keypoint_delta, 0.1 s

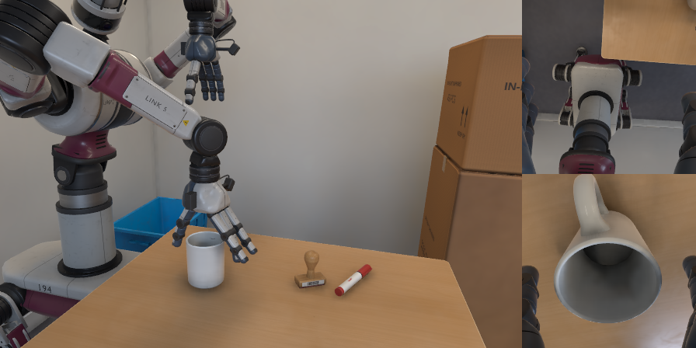R -106 350 708, 0 100 0, 90 0 -43, 126, tips 0 -74 146, 23 97 134, 0 73 147, -23 101 131. L -148 59 970, 0 100 0, -26 0 -96, 126, tips 0 76 145, 23 -74 147, 0 -74 147, -23 -74 147. Camera 428, 1 26 97, 100 -2 0

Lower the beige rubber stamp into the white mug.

R499494500t500499500i500505496m500500500r500502498 L500500500
